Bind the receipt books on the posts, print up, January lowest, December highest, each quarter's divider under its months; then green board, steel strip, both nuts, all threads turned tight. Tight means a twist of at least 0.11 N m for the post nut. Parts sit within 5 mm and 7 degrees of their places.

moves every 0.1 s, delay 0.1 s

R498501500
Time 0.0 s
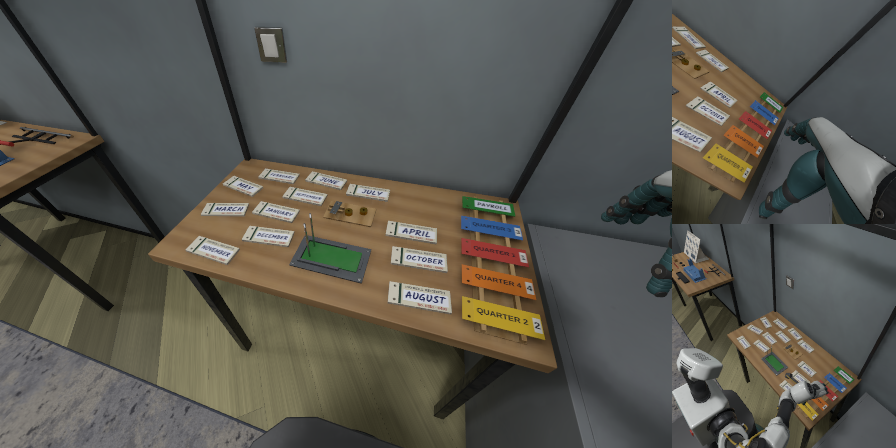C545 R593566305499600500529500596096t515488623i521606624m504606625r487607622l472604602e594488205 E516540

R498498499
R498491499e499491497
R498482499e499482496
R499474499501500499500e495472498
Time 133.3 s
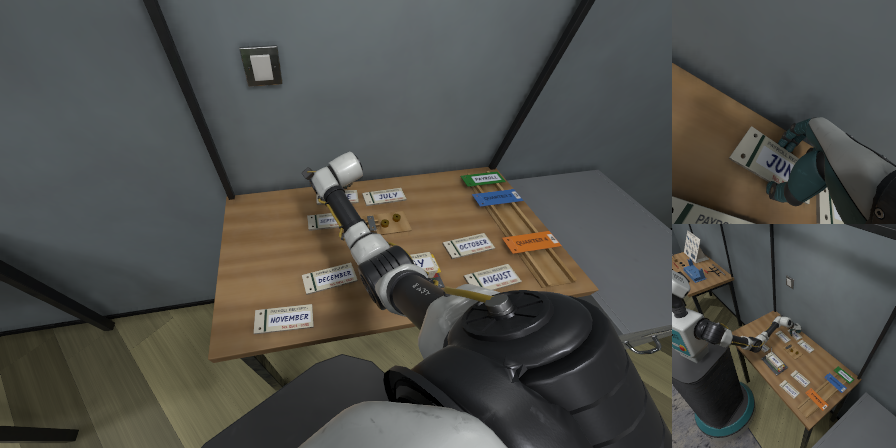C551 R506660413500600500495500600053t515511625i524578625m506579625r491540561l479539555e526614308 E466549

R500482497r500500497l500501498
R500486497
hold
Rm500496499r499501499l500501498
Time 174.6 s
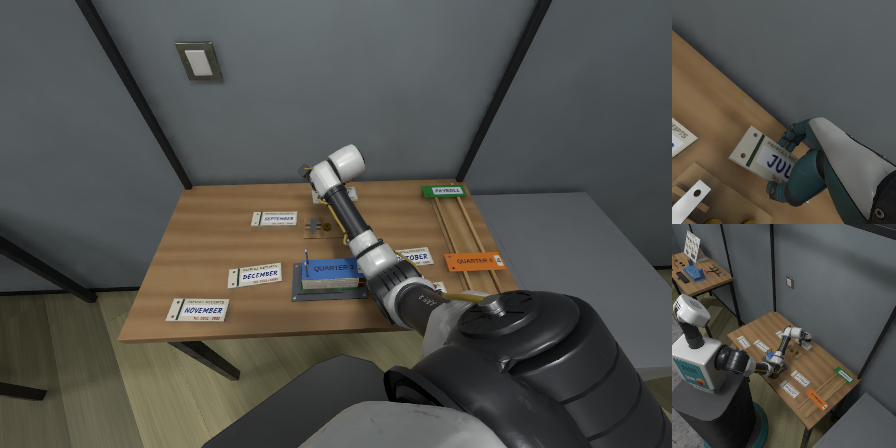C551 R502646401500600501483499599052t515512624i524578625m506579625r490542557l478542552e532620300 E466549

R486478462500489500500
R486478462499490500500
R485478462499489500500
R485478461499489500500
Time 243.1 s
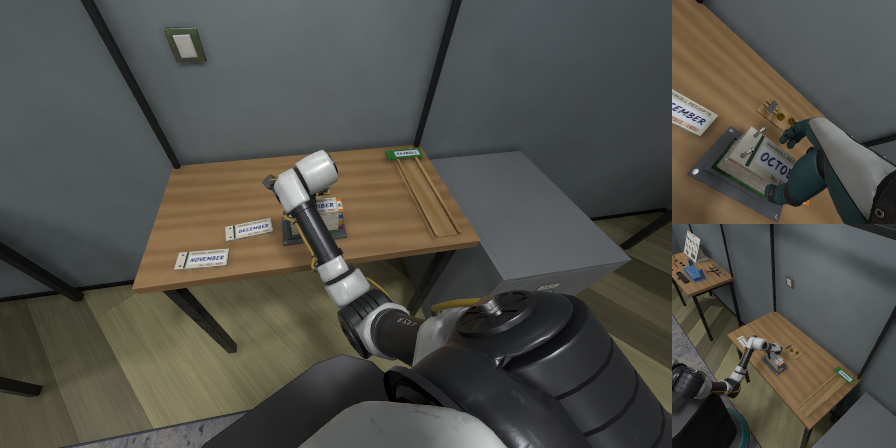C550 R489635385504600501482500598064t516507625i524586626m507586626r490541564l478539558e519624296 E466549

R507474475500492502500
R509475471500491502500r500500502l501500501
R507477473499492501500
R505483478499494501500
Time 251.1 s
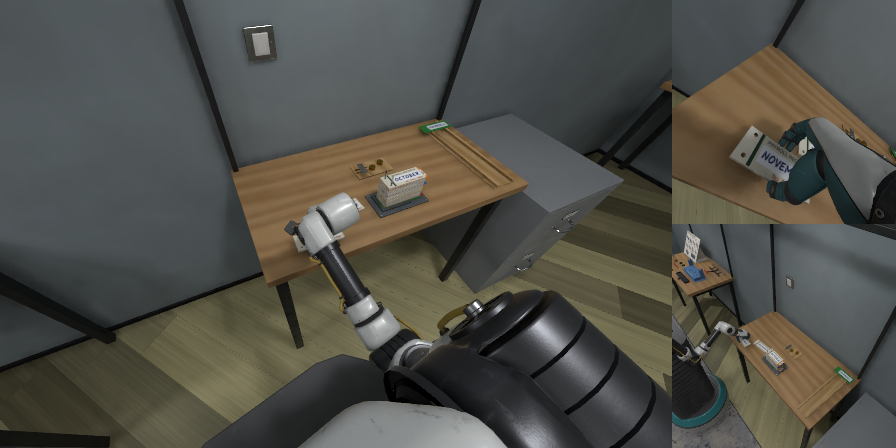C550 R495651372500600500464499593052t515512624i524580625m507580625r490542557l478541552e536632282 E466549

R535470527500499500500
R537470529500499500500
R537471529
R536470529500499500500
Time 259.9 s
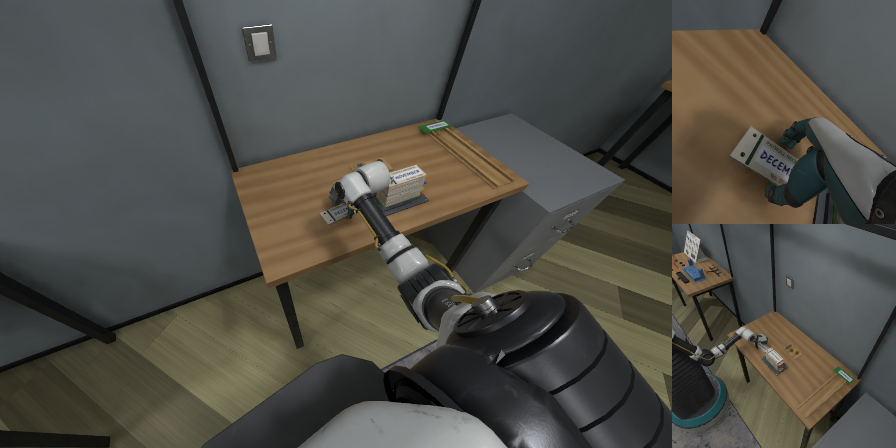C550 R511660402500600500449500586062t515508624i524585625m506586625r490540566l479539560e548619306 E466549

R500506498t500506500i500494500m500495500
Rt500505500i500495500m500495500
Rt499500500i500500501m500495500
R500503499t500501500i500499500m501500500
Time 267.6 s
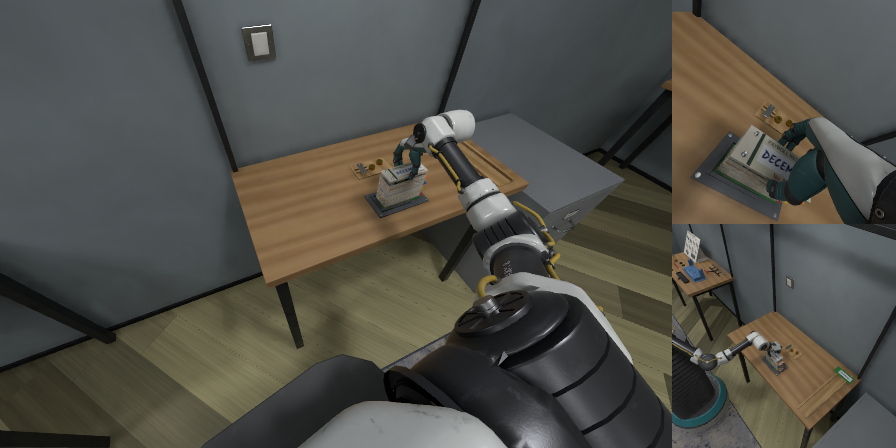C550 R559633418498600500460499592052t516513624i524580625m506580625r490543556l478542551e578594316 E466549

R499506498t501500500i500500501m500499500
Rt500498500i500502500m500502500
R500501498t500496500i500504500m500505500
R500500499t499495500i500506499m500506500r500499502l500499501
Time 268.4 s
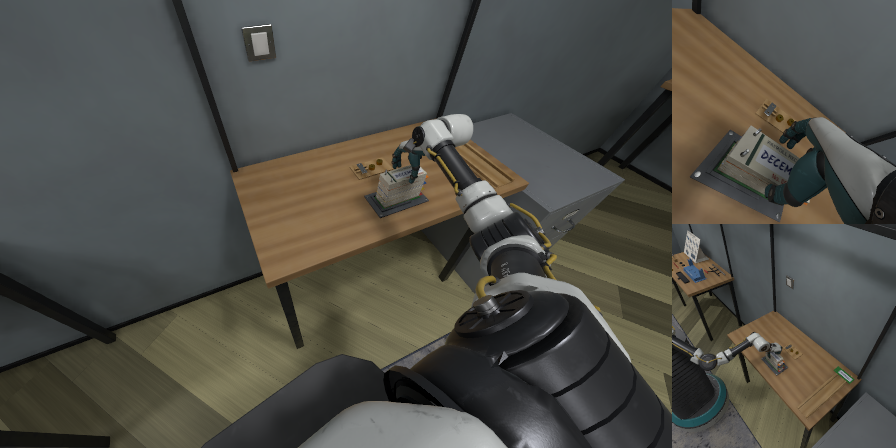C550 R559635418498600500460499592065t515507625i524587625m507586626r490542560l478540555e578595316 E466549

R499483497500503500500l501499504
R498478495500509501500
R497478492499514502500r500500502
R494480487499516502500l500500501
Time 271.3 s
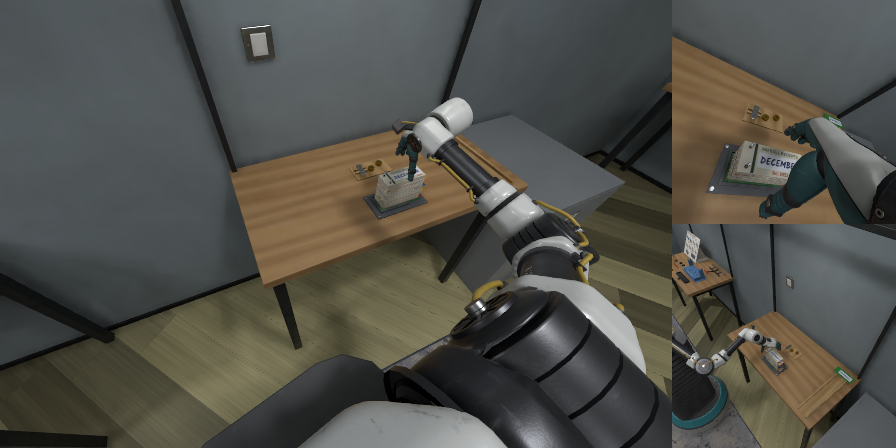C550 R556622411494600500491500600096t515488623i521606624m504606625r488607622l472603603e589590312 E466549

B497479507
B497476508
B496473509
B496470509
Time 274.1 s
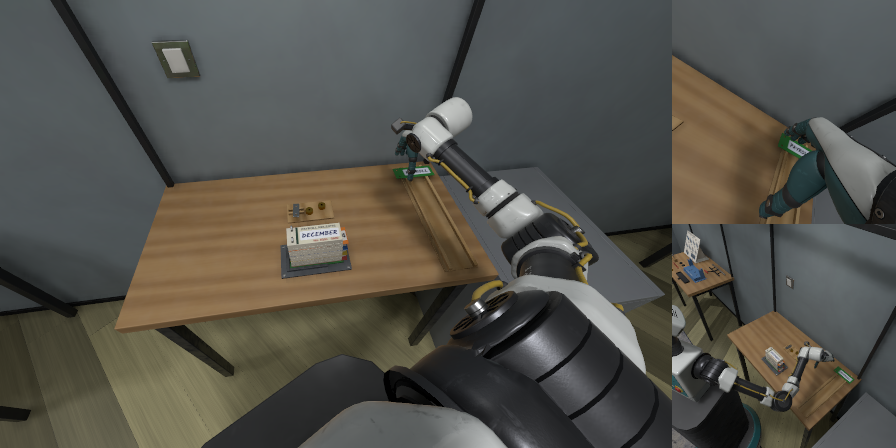C550 R555622410493600499491500600096t515488623i521606624m504606625r488607622l472605602e589589311 E466549

B493458513
B494460512
B495461513
B495463512
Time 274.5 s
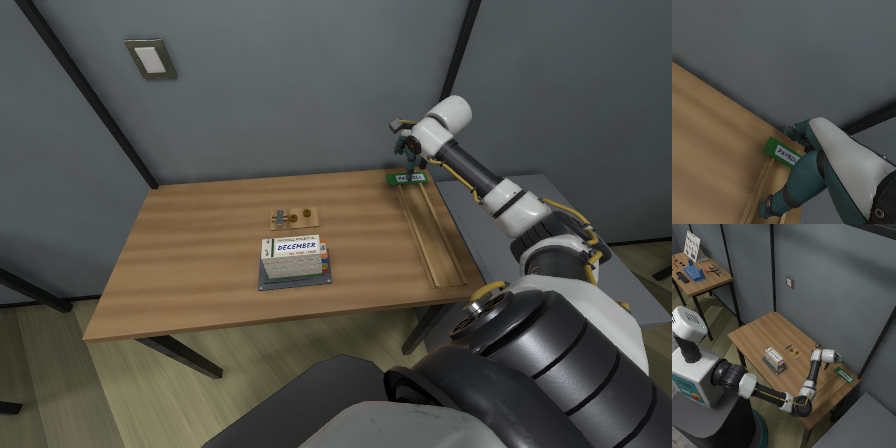C551 R552622406493600499490500600096t515488623i521606624m504606625r488607622l472605602e589586305 E466549

R502498495 B496465511
R504499496 B497468511
B497470510
B497472509
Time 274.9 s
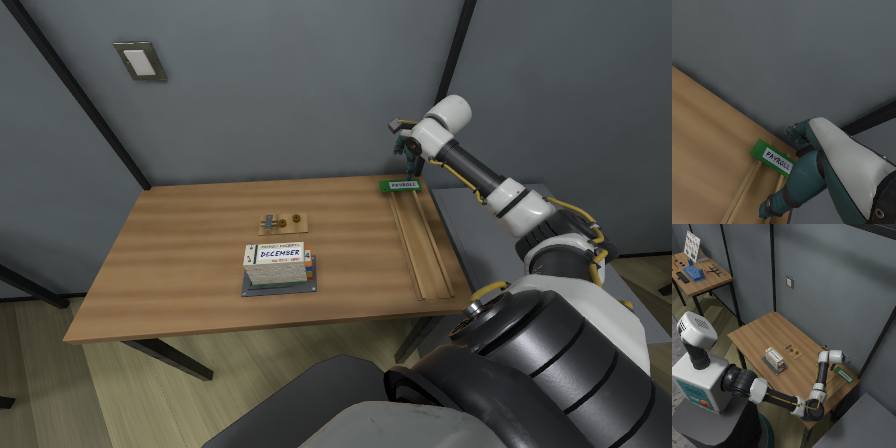C551 R552621405494600499490500600096t515488623i521606624m504606625r488607622l472605602e590585305 E466549

R502497494 B497474508
B497478507
B497481506
B498484505
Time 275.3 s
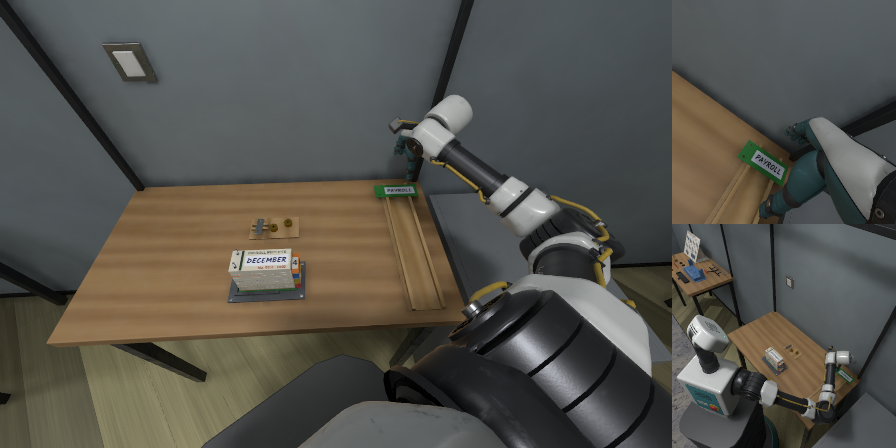C551 R552621405493600499490500600096t515488623i521606624m504606625r488607622l472605602e590584304 E466549

B498487505
B499490504
B499493502
B499496501
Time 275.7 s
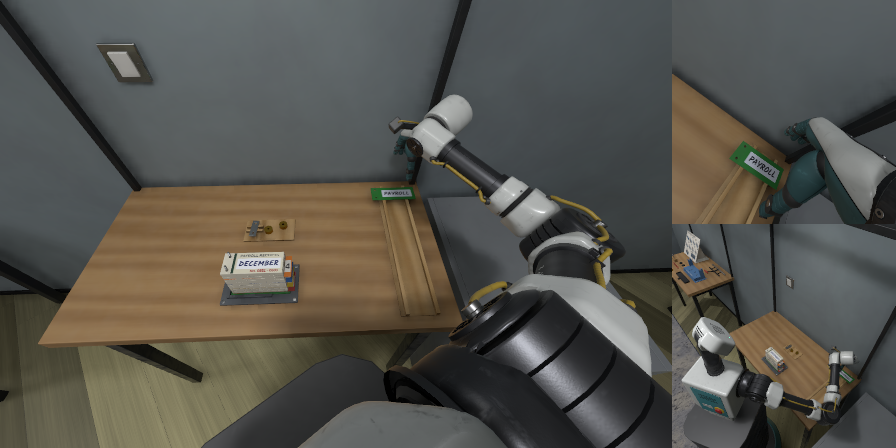C551 R552621405494600499490500600096t515488623i521606624m504606625r488607622l472605602e590584304 E466549

R503498496
hold
hold
hold
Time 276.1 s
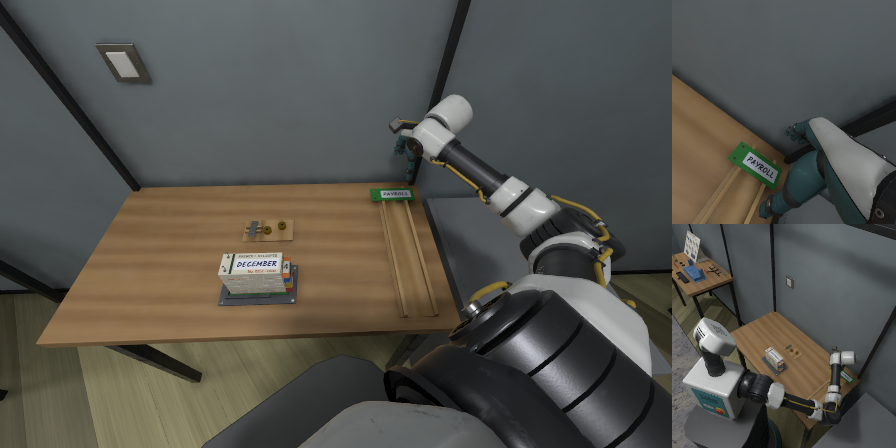C551 R552621405494600499490500600096t515488623i521606624m504606625r488607622l472605602e590584304 E466549

hold
R503498496
hold
hold
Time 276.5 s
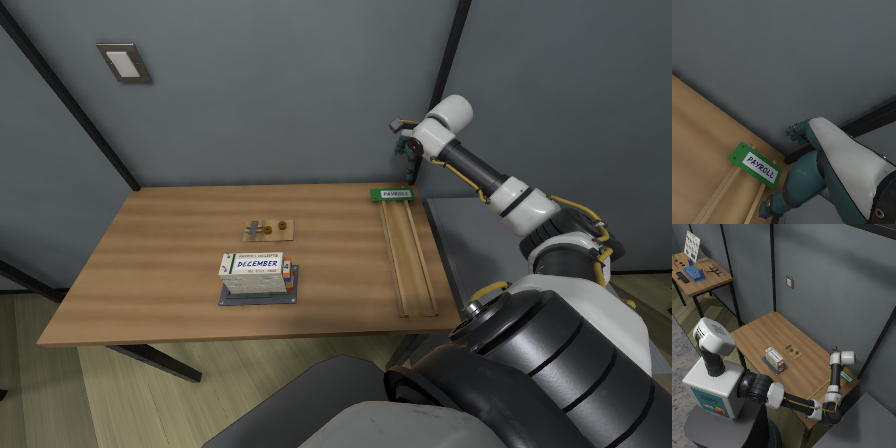C551 R552621405493600499490500600096t515488623i521606624m504606625r488607622l472605602e590584304 E466549

hold
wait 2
R502508498t500508502i500496502m500494501r500495500l500497502
R501519501501502500500t500517501i500488501m500487500r500488500l500491505
R500533505500503500500t500516501i500487501m500487500
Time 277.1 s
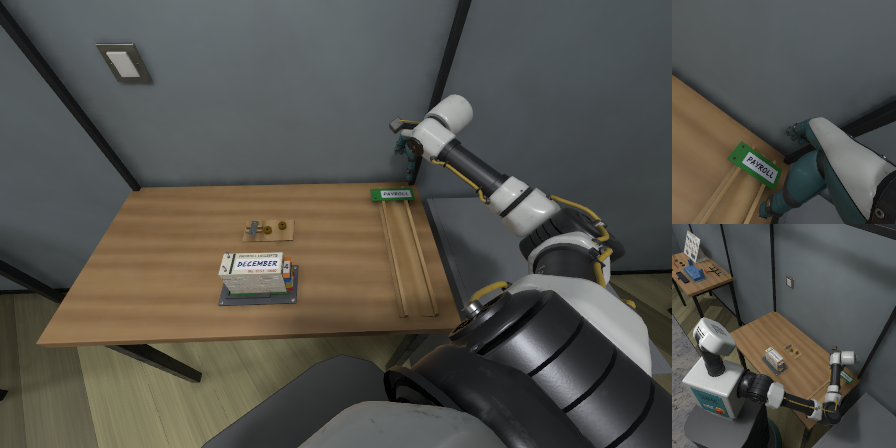C551 R552623406494600499490500600096t515492624i521603625m504603625r488604622l472603603e588588304 E466549

R499542508500503500500t500507500i500488500m500488500r500490499l501491504
R498548509501503500500t500503500i500496500m500495500r500496500l501496502
R498547508501503500500t500503500i499500500m499500500r500494500l500495502
R499538505501503500500t500502500i500498500m500499500l500497501
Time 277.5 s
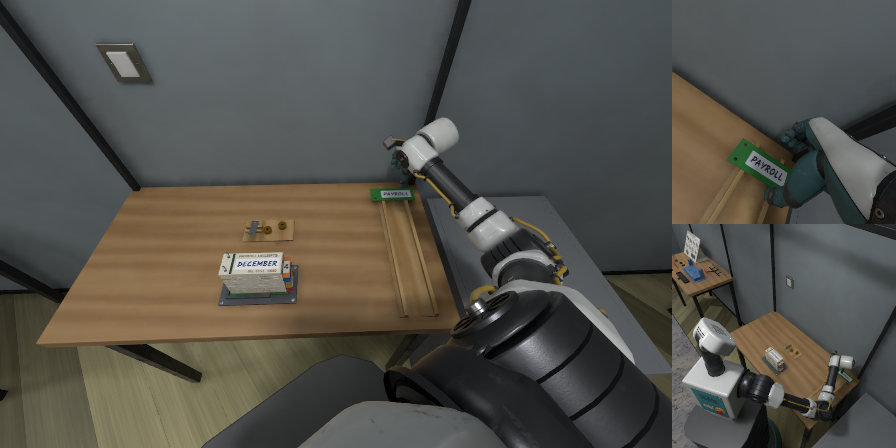C551 R552640410493600500495500600071t515504624i521590626m504590625r488592622l472594608e574602304 E466549

R500527503
R501514500m500498500
hold
hold
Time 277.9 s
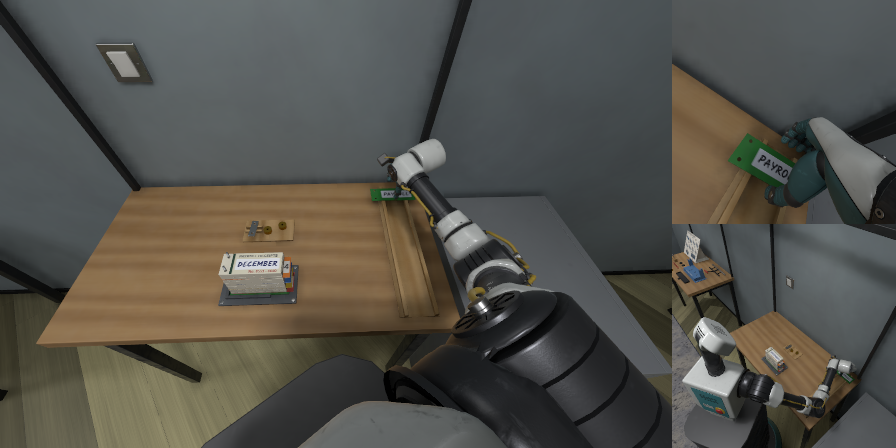C551 R551650412493600500496500600068t515506624i521588625m504589625r488589622l473588610e569605305 E466549

R501498497500501500500
hold
hold
R502506497
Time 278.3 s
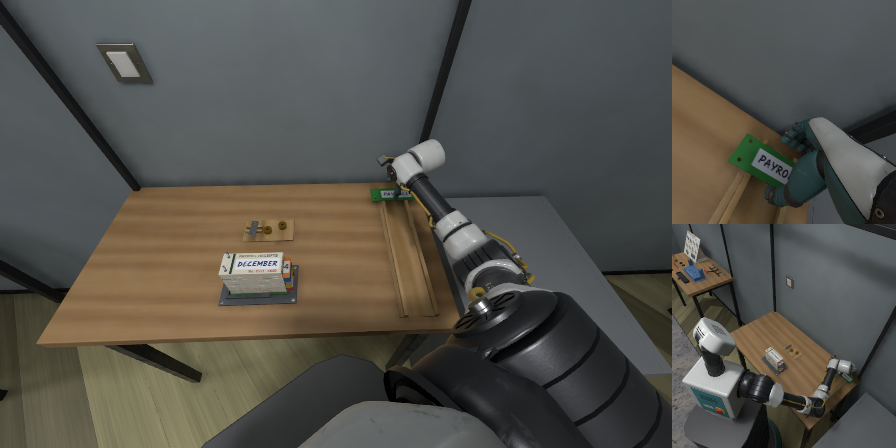C551 R551650412493600500497500600068t515506624i521588625m504589625r488589622l473588610e569605305 E466549

R503513498500501499500
R503517498
R502515497t500506500i500495500m500494500r500495500l499498500
R501510496t500502500i500499500m500499500l499497500
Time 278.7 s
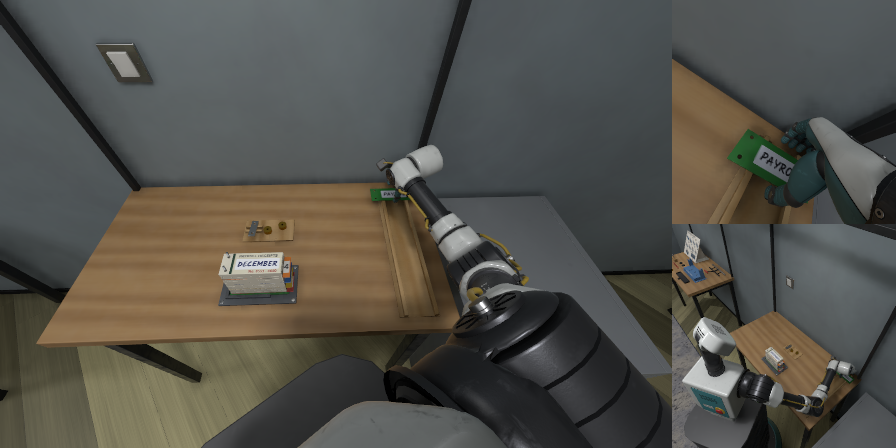C551 R552656413493600500498500600066t515506624i521587626m504588625r488588622l473587610e567607305 E466549

R501504496t500506500i500498500m500499500r500495500l500497499
Rt500505500i500495500m500495500r500495500l500496499
Ri500496500m500495500r500495500l500497498
Rt500504500i500495500m500495500r500495500l499499499
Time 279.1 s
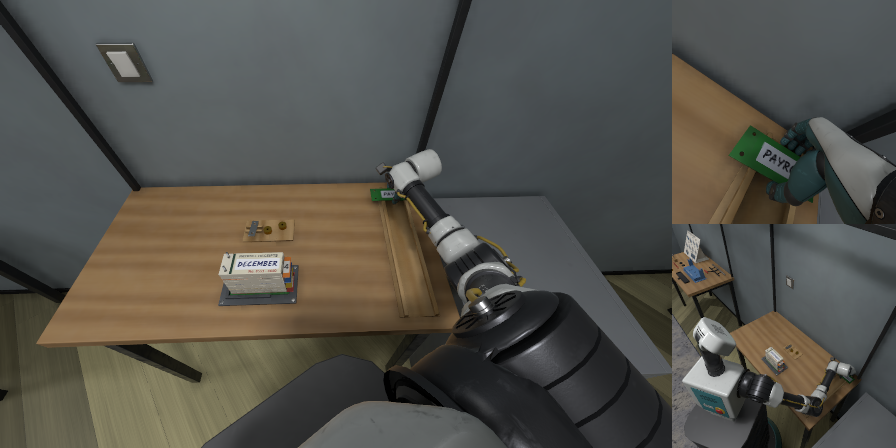C551 R552658413493600500498500600055t515512624i521582626m504582625r488581622l473580610e566608304 E466549

Rt500499500i500495500m500495500r499500500l499500500
Rt500502500i500499500m500499500r500499500l500499500
Rt500506500i500499500
R500495497
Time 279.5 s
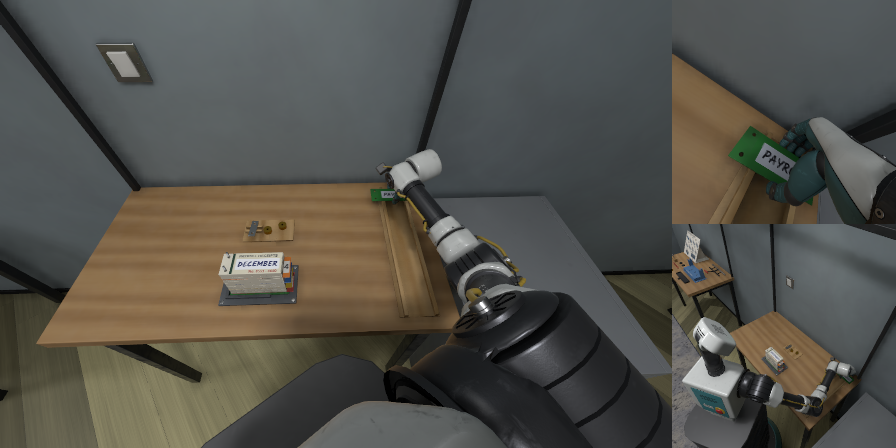C551 R552658413493600500498500600054t515512624i521581626m504581625r488580622l473579609e566608304 E466549

R500490497t500507500i500498500m500499500l500498500
R501484497m500498500
R501482497t500505500
R501487496i500497500
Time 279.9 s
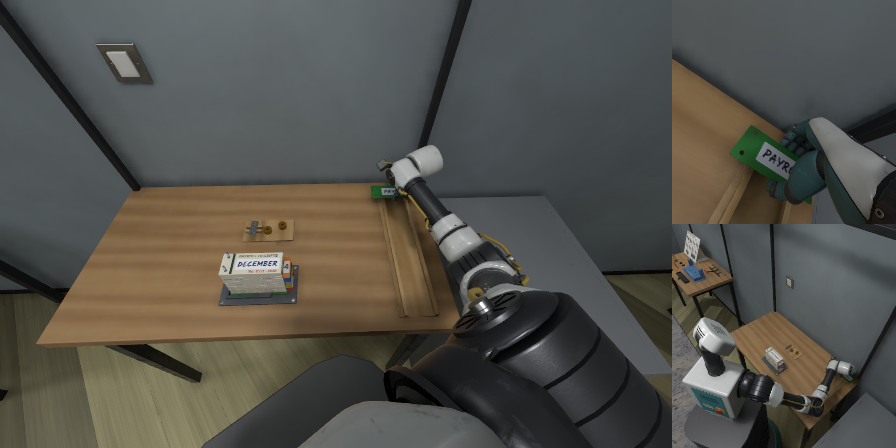C551 R552653413493600500498500600053t515513625i521581626m504581625r488580622l472578609e568606305 E466549

hold
hold
hold
R496493491501502500500
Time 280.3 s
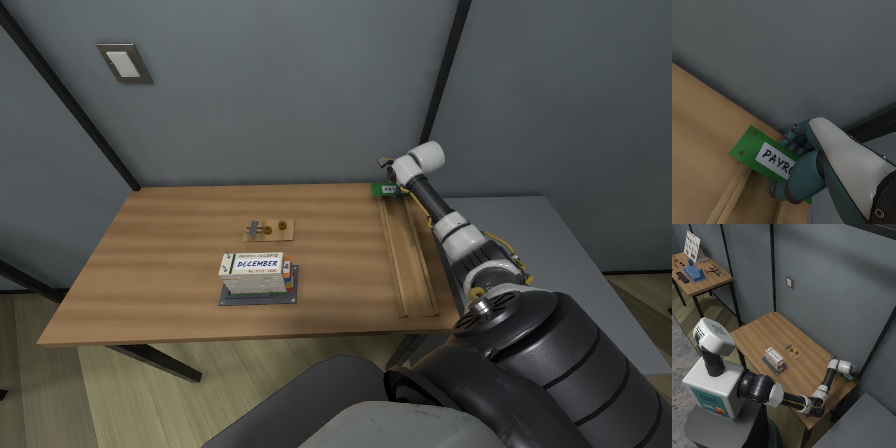C551 R552652413493600500498500600053t515513625i521581626m504581625r488580622l472577609e569606305 E466549

R490487484500504500500
R483481475500507500500
R478477468500508500500
R476475464500509500500
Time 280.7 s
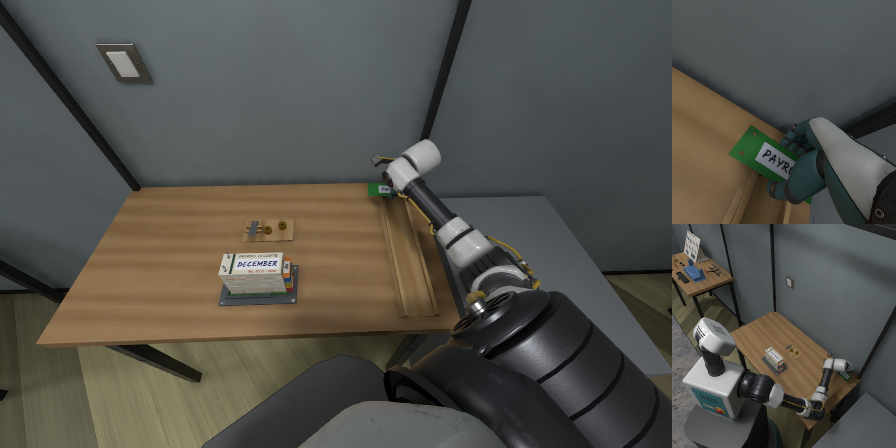C551 R546645404493600501506500600053t515513625i521581626m504581625r488580622l472577609e573607300 E466549

R476474465499509500500
R475475465499509500500
R475476465499509500500
R474476464499508500500
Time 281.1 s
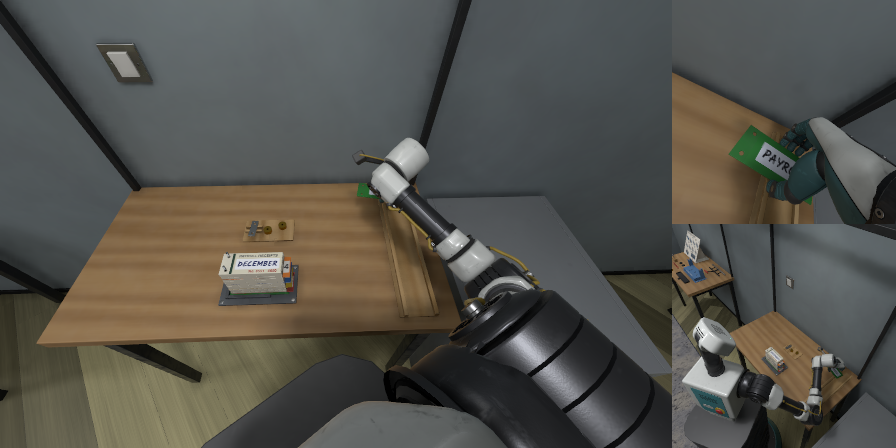C551 R536635391493600501518500598053t515513625i521581626m504581625r488580622l472577609e573610296 E466549

R474475464499508500500
R473475464499508500500
R473476465499508500500
R476481471499507500500
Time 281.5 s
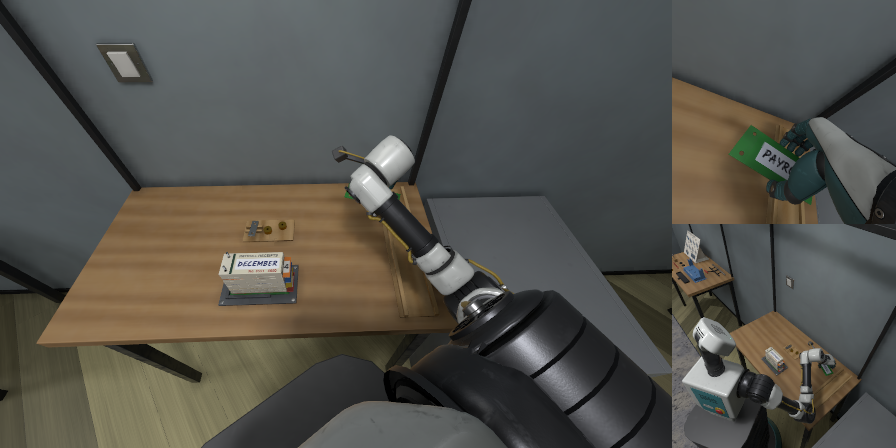C551 R527625378493600502530500595053t515513625i521581626m504581625r488580622l472577609e561618294 E466549

R481486478499505500500
R488493488
R494498495499500499500
hold
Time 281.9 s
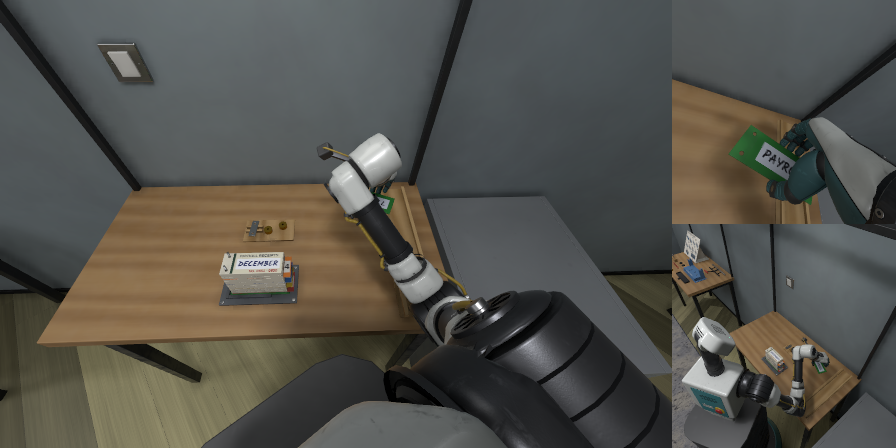C551 R522621373493600501534501594053t515513625i521581626m504581625r488580622l472577609e550622293 E466549

R498500498
hold
B499501504
B495502514
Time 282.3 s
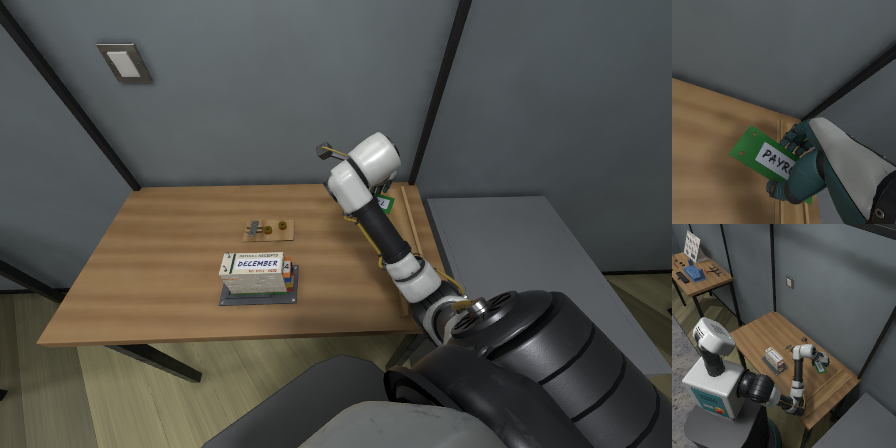C551 R522621372493600501534502594053t515513625i521581626m504581625r488580622l472577609e550622293 E466549

B488505529
B482507545
R498499496 B477509558
B473510567
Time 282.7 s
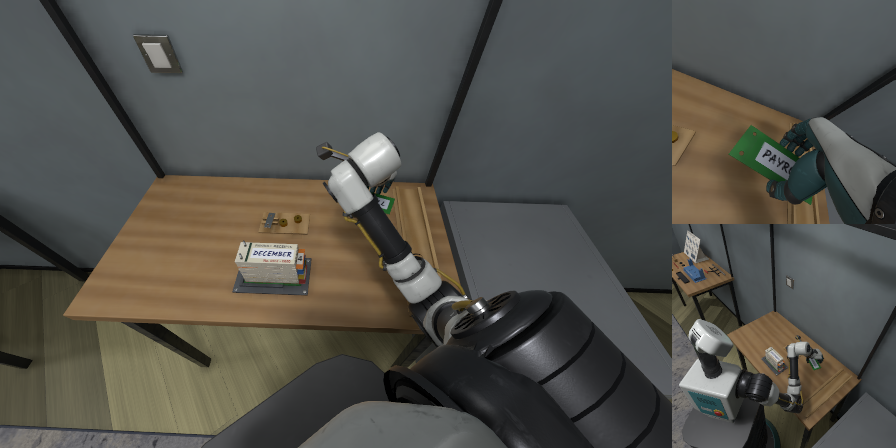C551 R522621372493600501534502594053t515513625i521581626m504581625r488580622l472577609e550622292 E466549

B471511572
B471511574
B472510572
B475509565
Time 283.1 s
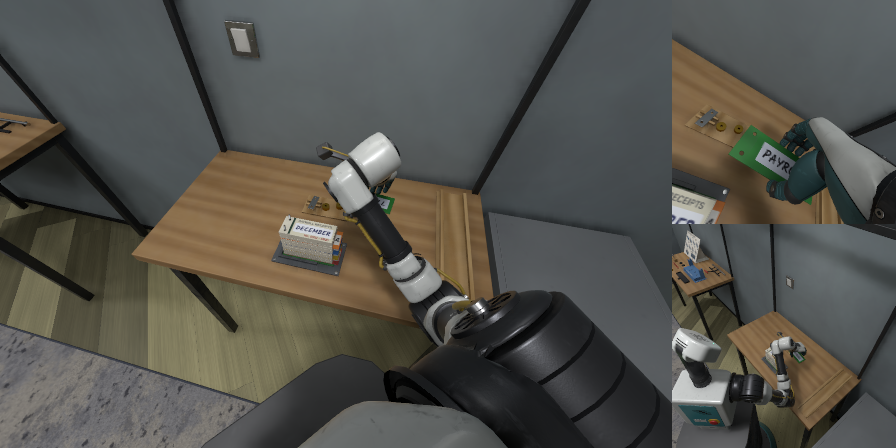C551 R523621373493600501534501594053t515513625i521581626m504581625r488580622l472577609e551622294 E466549

B478508556
B483507543
B489505528
B495504512
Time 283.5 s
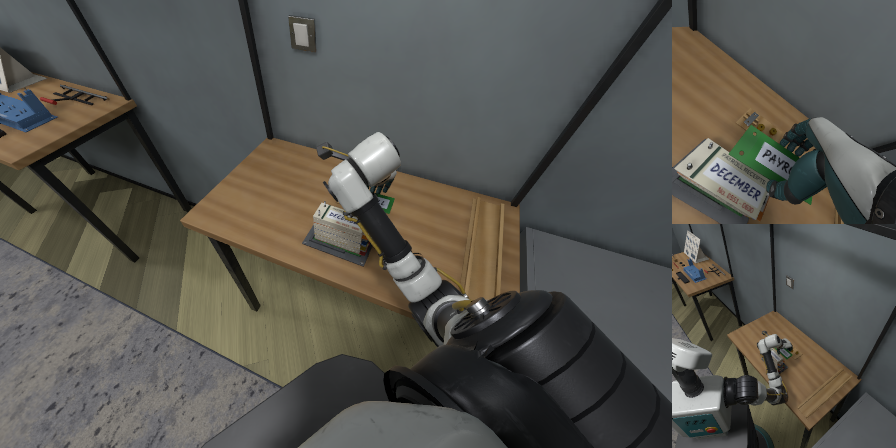C550 R523621375494600501534501594053t515513625i521581626m504581625r488580622l472577609e552622297 E466549

Rt499505499
hold
hold
hold
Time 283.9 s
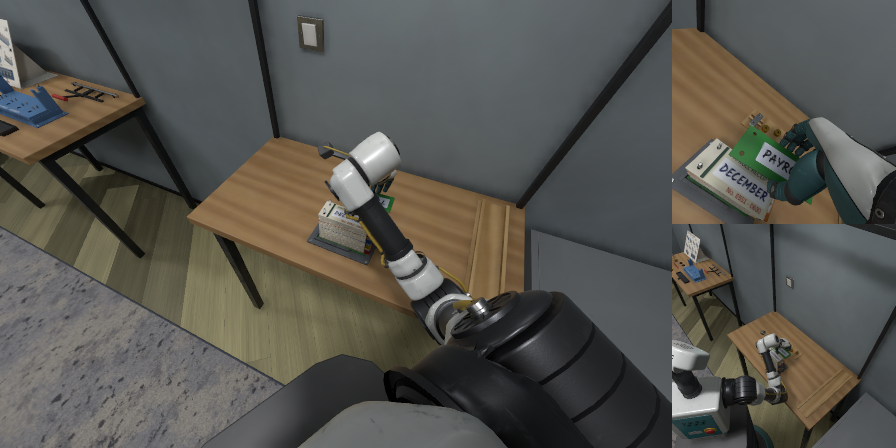C550 R523622375493600501534502594053t515513624i521581626m504581625r488580622l472577609e553622297 E466549

R493503491500502500500 B500500500
R487507484500503500500
R483512482500504500500
R486513484500504500500
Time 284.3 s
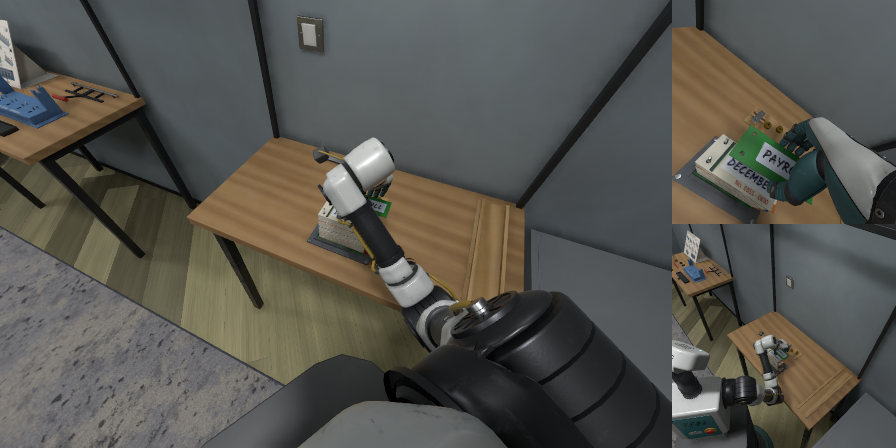C550 R520624371493600501538502593053t515513624i521581626m504581625r488580622l472577609e545626292 E466549

R491510489
R496504494500501500500
hold
hold
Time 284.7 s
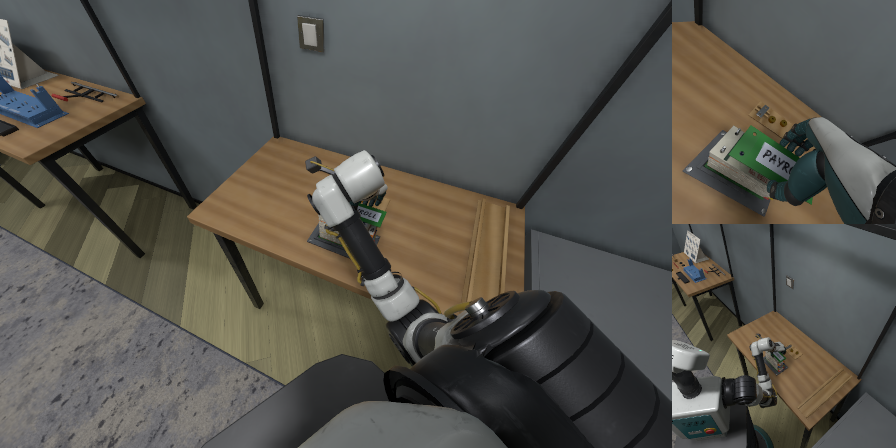C550 R518626369493600501540502592053t515513624i521581626m504581625r488580622l472577609e540628289 E466549

hold
R493501501
R488502503501500499500
R484502504
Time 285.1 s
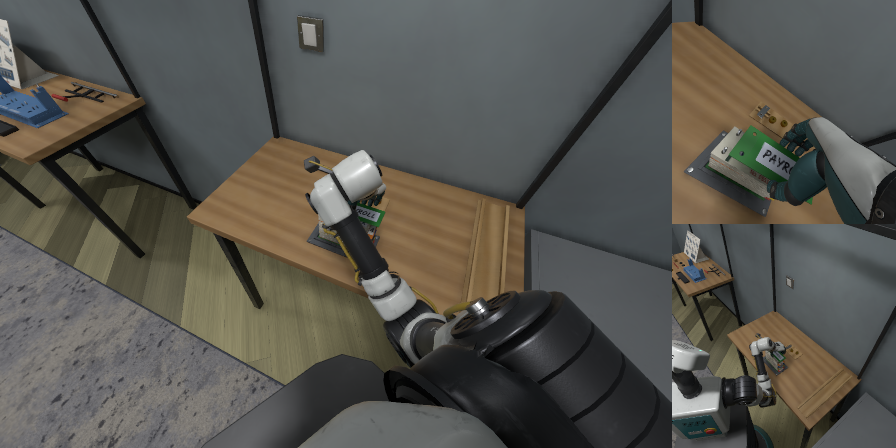C550 R516627370493600501540501592053t515513624i521581626m504581625r488580622l472577609e537628289 E466549

R485502504
R490503502
R496506500
R499507498501501500500
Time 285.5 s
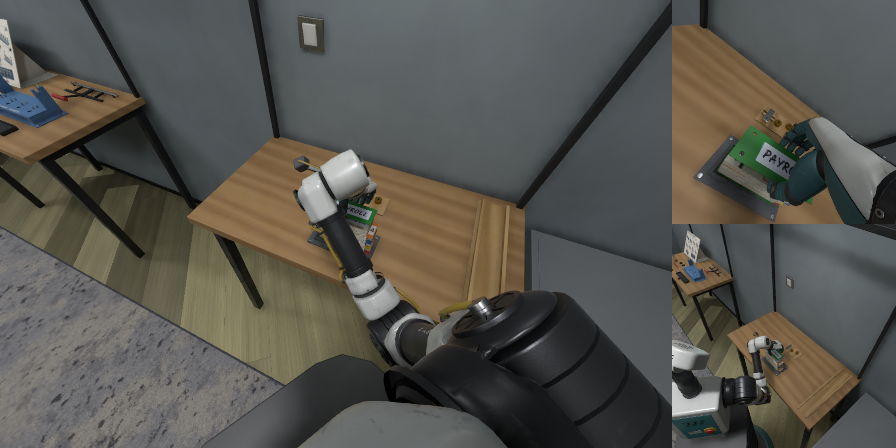C550 R512628371494600502540501592053t515513624i521581626m504581625r488580622l472577609e532628288 E466549

R499507498t501505500r499499500
R499505498
hold
hold
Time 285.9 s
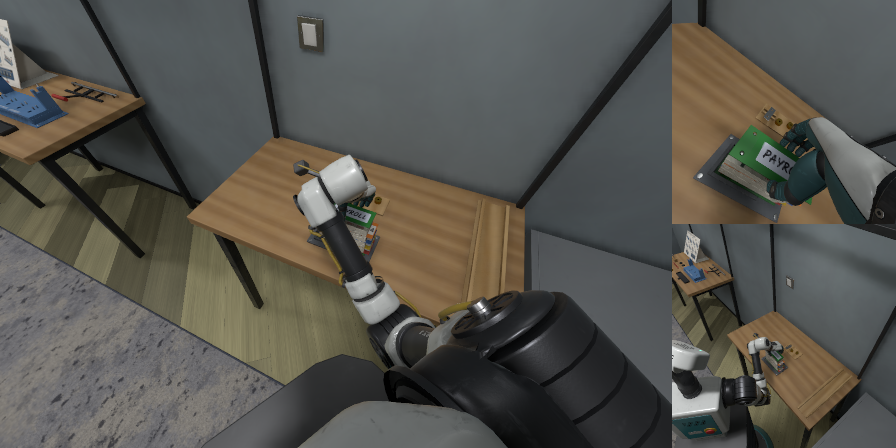C550 R512630371494600502541500591053t515513624i521581626m504581625r487580622l472577609e532629287 E466549

hold
hold
R499506498500499499500
R499511498499499499500
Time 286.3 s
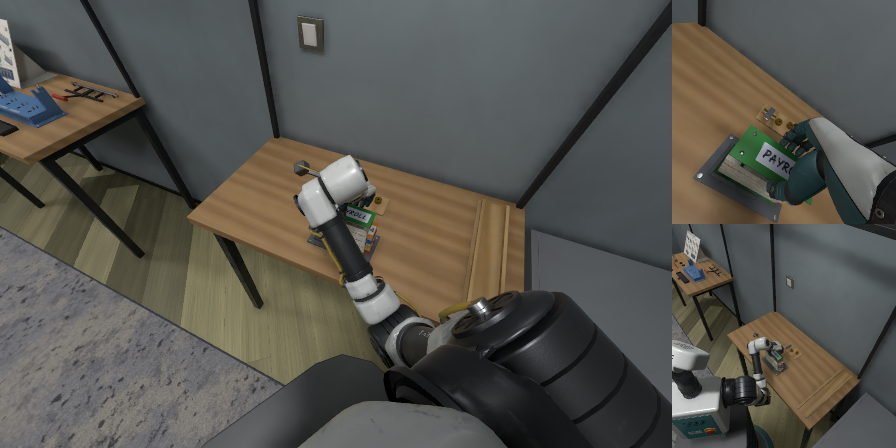C550 R512630371494600502540500591053t515513624i521581626m504581625r487580622l472577609e532629286 E466549

R499510498
hold
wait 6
R498501498500499499500t499505500r501499500
R498502499t499504500i500498500
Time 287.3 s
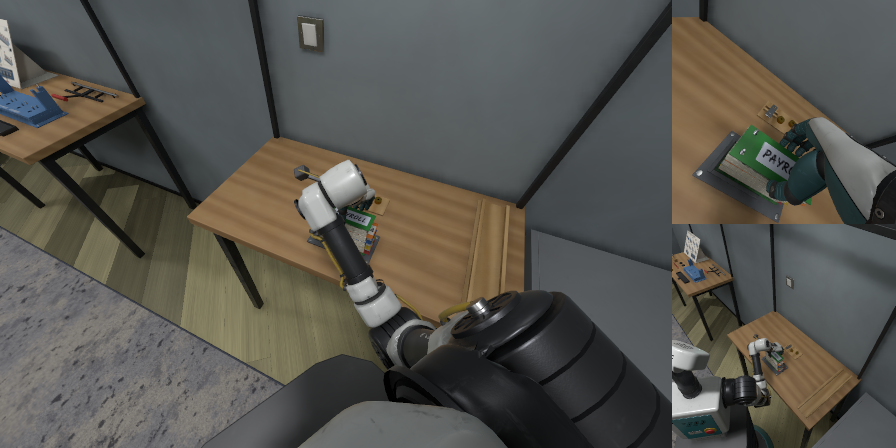C550 R512633371495600501540501592053t515513624i521581626m504581625r487580622l472577609e532629285 E466549

Rt500501500i500499500m500499500r500499500
Rt500499500i500501500m500501500r499501500l500501500
Rt500497500i500504500m500504500r499504500l500504500
Rt500495500i500506500m500506500r500506500l500505500
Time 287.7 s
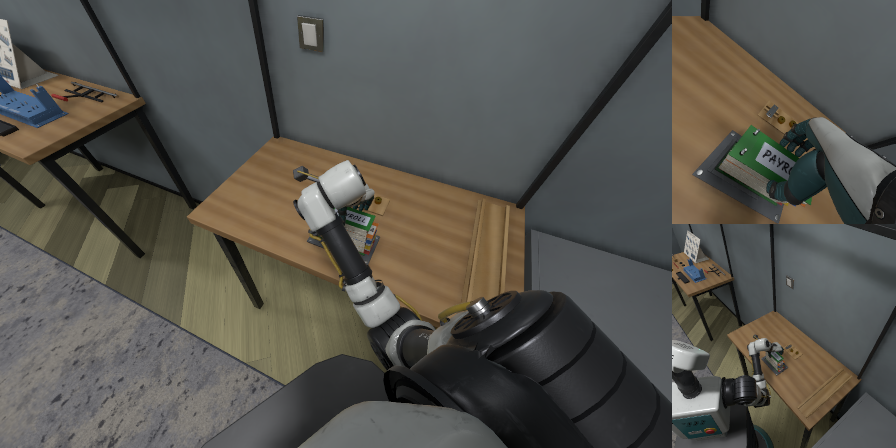C550 R512633371496600501539501592055t515512625i521582626m504581625r487580622l472578609e532629285 E466549

Rt500493500i500506500m500507500r500508500l500511500
Rt500495500m500504500
Rr501503499
Rl500502499
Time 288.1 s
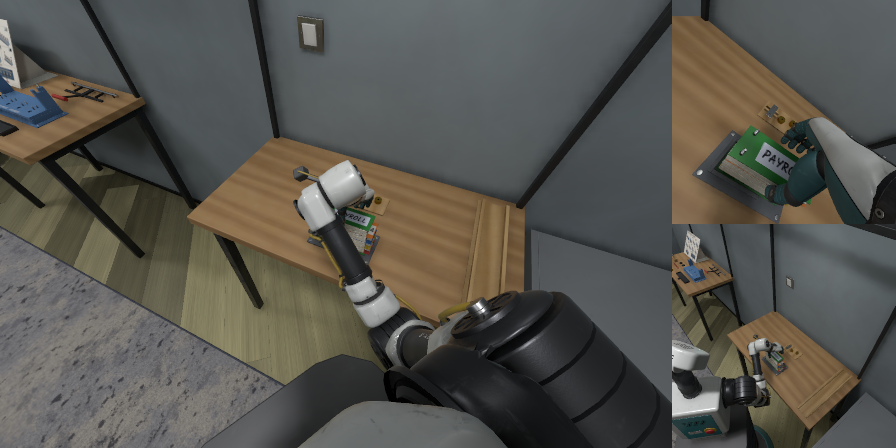C550 R512633371496600501539501592068t515506625i521588626m504588625r487588622l472589609e532629285 E466549

hold
hold
R499492500
R500483504
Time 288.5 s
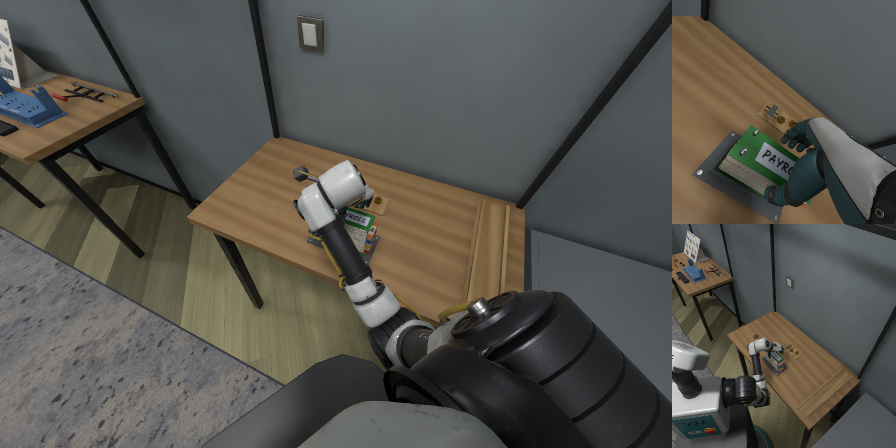C550 R512633371496600501539501592068t515505625i521588626m504588625r488589621l473587610e531629286 E466549

R502478519500501499500
R505481534500502499500
R506487545500503499500
R507495548500503499500
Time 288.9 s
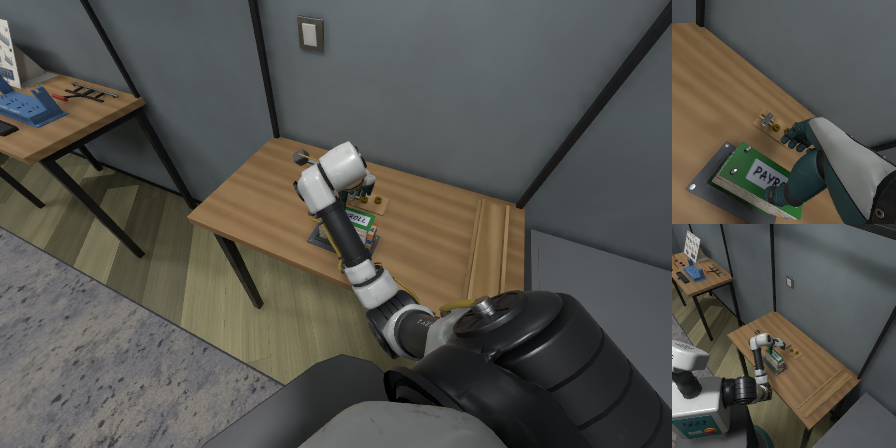C550 R513625381497600501541501591068t515505625i521588626m504588625r488589621l473587610e532623299 E466549

R506506546500503499500
R506517542501502498500
R505528536501502498500
R505535530501503499500
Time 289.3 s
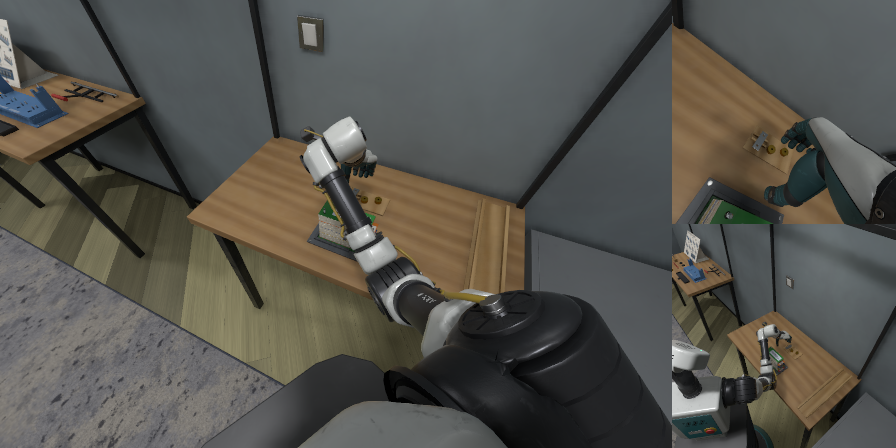C550 R516629399499600500544501590068t515505625i521588626m504588625r488589621l473587610e531616308 E466549

R503533522
R502525515501502499500
R500513507
R499505501
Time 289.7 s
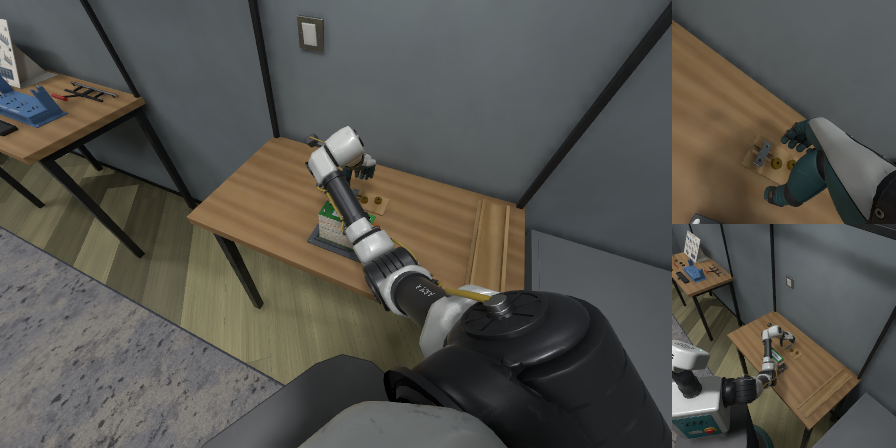C550 R518640408500600500547500588068t515505625i521588626m504588625r488589621l473587610e529614310 E466549

hold
hold
hold
hold
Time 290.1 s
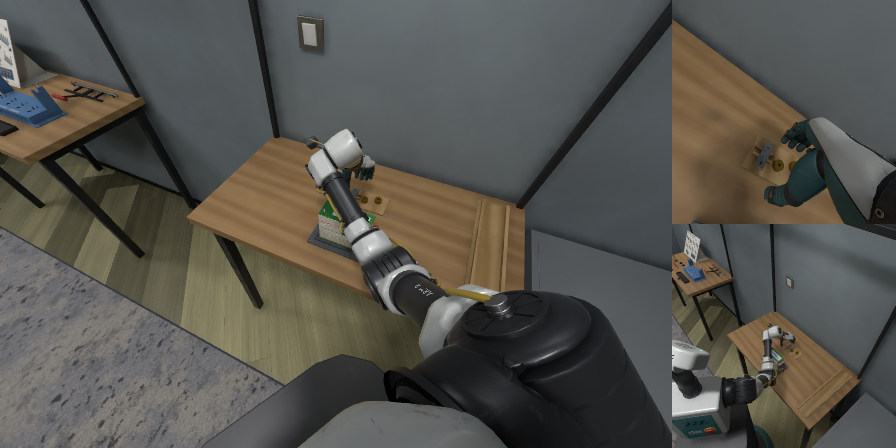C550 R518641409500600500547500588068t515505625i521588626m504588625r488589621l473587610e529614310 E466549

Rt500498500i499503500m500495499r500499500
Rt500493500i497509500m500478490r500484497l500498501
Rt500487499i495514499m501463472r501459478l504470497
Rt500485499i495514498m502463459r502456459l507451476
Rm502478461r502469454l505459456
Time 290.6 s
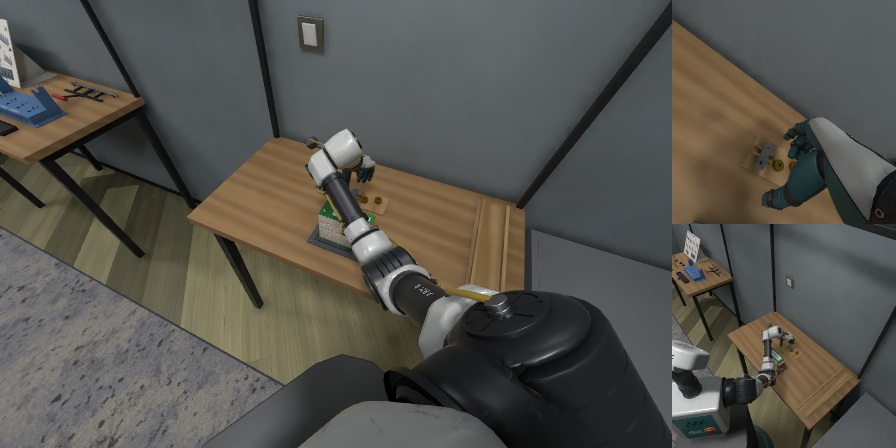C550 R518641409500600500547500588069t515493624i517602625m505551599r489550600l477556606e529614310 E466549

Rr501490470l502482456
Rl500499476
Rm500500497r500500497l500501490
R500502499t500510501i500495501r500501495l500501495
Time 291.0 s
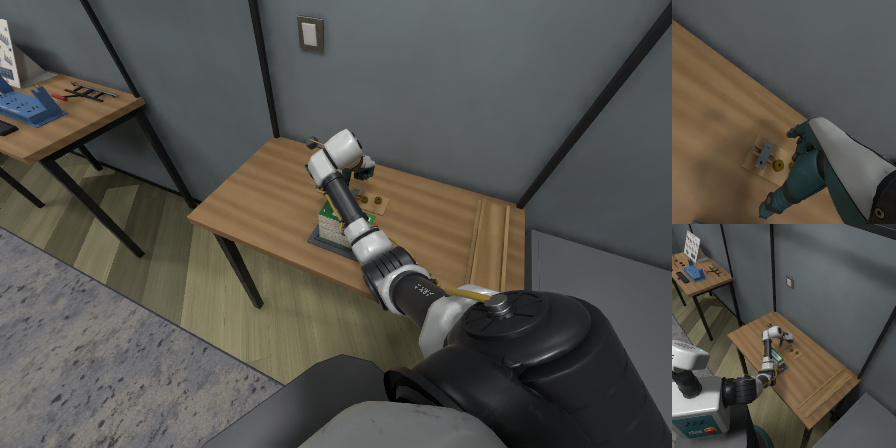C550 R518641409500600500547500588071t515488623i515605624m506543575r490540570l479538563e529614310 E466549

R501509505t500511501i500488501
R502518511t500514501i500488501
R502523514500501500500t500505500i500491499
R502523514500501499500t500505500i500497499
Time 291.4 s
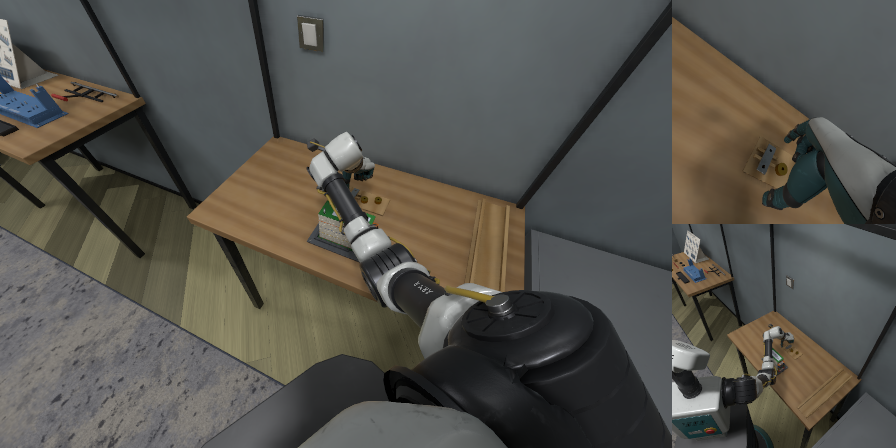C550 R519647413500600500548500588051t515502624i515591625m506544575r490541566l478539559e528612312 E466549

R501514508t500504500i500498500m500500499
Rt500502500
Rt500501500
hold
